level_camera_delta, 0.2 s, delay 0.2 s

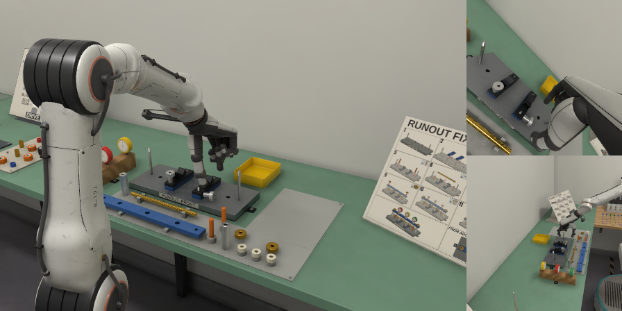R -60 562 1102, 11 99 -6, 41 1 91, 53, tips 21 17 177, 21 121 178, 8 62 105, -14 57 94, -30 55 84. Base. Camera 651, 0 42 91, 100 0 0

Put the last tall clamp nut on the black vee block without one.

R501533500501500500478t500514500i500480500m500500500r500500500l500500500 B500500500
